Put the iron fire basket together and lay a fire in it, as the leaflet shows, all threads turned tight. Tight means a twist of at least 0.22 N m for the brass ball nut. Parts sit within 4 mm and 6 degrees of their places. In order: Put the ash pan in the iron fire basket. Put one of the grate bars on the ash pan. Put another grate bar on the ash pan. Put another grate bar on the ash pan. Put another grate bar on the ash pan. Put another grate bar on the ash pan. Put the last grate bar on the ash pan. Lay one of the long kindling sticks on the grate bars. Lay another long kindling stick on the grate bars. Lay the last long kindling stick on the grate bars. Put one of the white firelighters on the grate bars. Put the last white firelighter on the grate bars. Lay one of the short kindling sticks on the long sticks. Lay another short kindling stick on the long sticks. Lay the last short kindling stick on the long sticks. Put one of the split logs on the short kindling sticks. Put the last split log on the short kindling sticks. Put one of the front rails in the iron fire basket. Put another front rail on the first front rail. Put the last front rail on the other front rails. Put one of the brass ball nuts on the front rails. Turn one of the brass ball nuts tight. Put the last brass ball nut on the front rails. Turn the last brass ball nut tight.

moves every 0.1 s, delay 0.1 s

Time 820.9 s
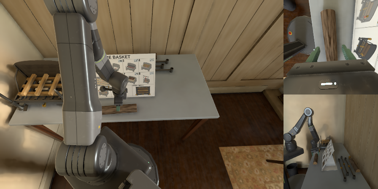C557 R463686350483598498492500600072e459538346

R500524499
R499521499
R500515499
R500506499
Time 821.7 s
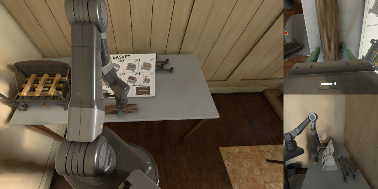C557 R463698350483598498492500600072e460547353

hold
R499499500500500500460
R499499500500500500490
R500499499500500500490
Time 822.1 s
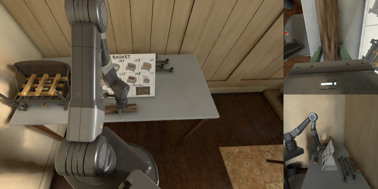C557 R463698350483598498492500600055e460547353

R500499499500500500490
hold
hold
R500499499
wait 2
R500486499
R500472499
R497459499
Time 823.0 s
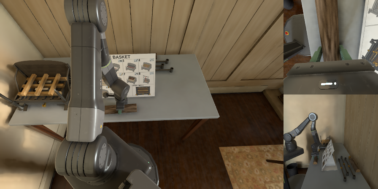C557 R463694350483598498492501600055e459542349

R493451499
R483448499
R471451499
R460456500
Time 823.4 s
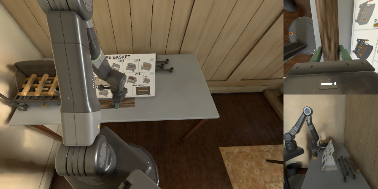C557 R457674351483598498492500600055e451524331

R454459500500501500500
R451460499
R451460499
R451460500
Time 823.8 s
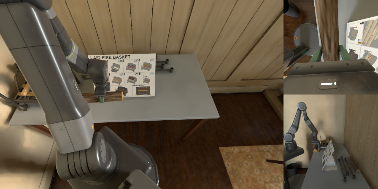C557 R438656350483599498493501600055e441513311

R450460500500501501500
R449462501
R448466505
R445478513500501501500
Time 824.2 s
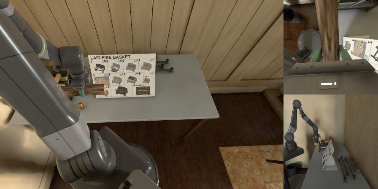C557 R416640351483599499494500600055e437508297

R443491520
R443503526
R445509529
R445511530500501500500
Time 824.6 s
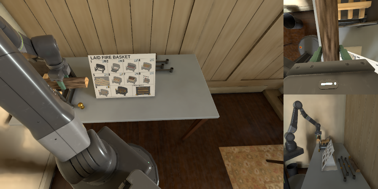C557 R393637360483599498495501600055e425513304

R446511530
R446511530501501501500
R446511530
R446511530501501501500
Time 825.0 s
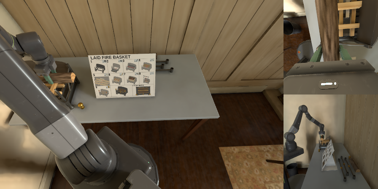C557 R369642372483599499496501600055e411524314

R446511530
R447511529500501501500
R451510527
R463507522
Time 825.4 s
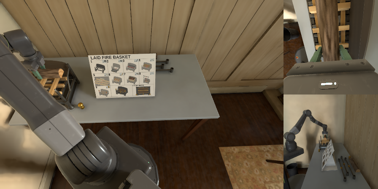C557 R346647385483599499498501600055e397539322

R475505515
R488502507
R497500502
hold
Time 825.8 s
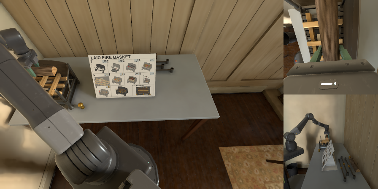C557 R337649390483599499498501600055e393545325

hold
hold
hold
R500510502
R500523504500501501500
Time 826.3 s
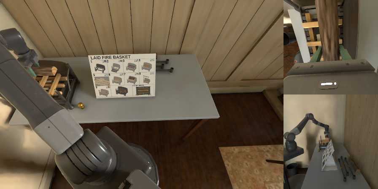C557 R337650390483598499498501600055e393546325

R500531503
R501529502500500501500
R501522500
R501514499
